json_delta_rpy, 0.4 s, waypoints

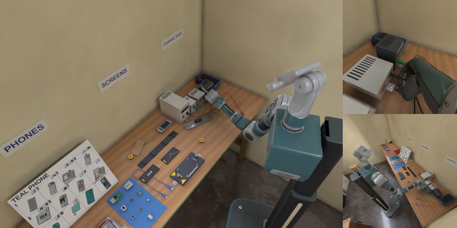R 499 -534 33, 43 -14 -89, -33 -94 -1, 0, tips 16 38 105, 19 53 107, 6 45 64, -10 42 58, -21 41 53. Base. Camera 212 693 1226, 29 -63 -72, -93 -35 -7

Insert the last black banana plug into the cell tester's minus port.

{"arm": {"position": {"x": -15.2, "y": 3.9, "z": 30.6}, "rotation": {"roll": 0.2, "pitch": 0.6, "yaw": 5.4}, "grip": 0.07, "thumb": {"thumb_x": 1.5, "thumb_y": -6.6, "thumb_z": 1.9}, "index": {"index_x": -1.6, "index_y": 10.6, "index_z": 0.1}, "middle": {"middle_x": 0.0, "middle_y": -0.9, "middle_z": 9.4}, "ring": {"ring_x": 0.0, "ring_y": -1.3, "ring_z": 4.6}, "little": {"little_x": 0.1, "little_y": -1.3, "little_z": 5.7}}, "base": {"forward": 0.3, "left": -0.1, "turn_left": 0.0}}
